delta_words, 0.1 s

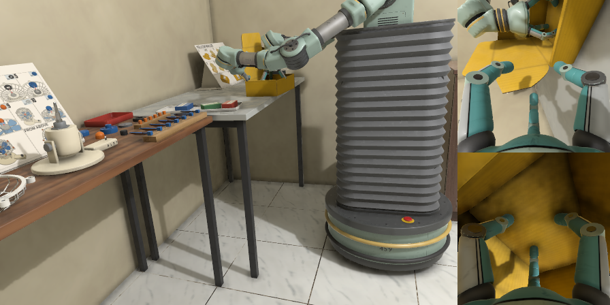R 204 252 1847, 0 100 0, 2 0 -100, 75, tips 0 -45 146, 41 22 146, -38 23 146. L 55 126 1677, 30 28 91, 40 83 -38, 75, tips 0 45 147, 39 -23 147, -39 -22 147. Base. Camera 1029, -3 30 95, 100 10 0

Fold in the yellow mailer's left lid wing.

R right 2 down 15 tipaway 0 open 2t500499501i498502502m498500501 L left 1 down 1 away 2 tipaway 0 open 1t500500500i500500500m500500500 B500500500
